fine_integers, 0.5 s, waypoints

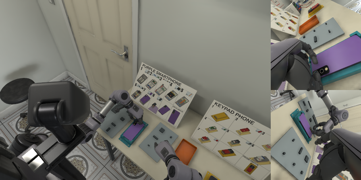R 482 -162 142, 57 3 -82, 8 99 8, 72, tips 15 -13 123, 26 105 125, 5 44 74, -11 40 66, -27 38 59. L 560 100 41, -1 -5 -100, -18 98 -5, 10, tips 15 -29 109, 22 -64 110, 5 -44 74, -11 -40 66, -27 -37 60. Base. Camera 131 -240 1021, 50 41 -76, 64 -77 1
48183,-16181,14247,1310,25277,769,7185,1490,-1263,12286,2584,10473,12469,500,4373,7388,-1131,4005,6562,-2706,3766,5942,56026,9979,4127,2746,-31128,734,996,1515,-2901,10855,2246,-6437,10977,500,-4357,7419,-1129,-3996,6609,-2699,-3739,5963,0,0,0

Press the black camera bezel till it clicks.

48181,-16182,14247,1310,25278,767,7135,1562,-1182,12237,2584,10440,12459,500,4362,7364,-1151,4013,6530,-2709,3764,5950,56095,8270,3324,3176,-30922,3178,992,1507,-2912,10854,2209,-6448,10973,500,-4359,7431,-1131,-3996,6619,-2701,-3738,5972,1,1,0
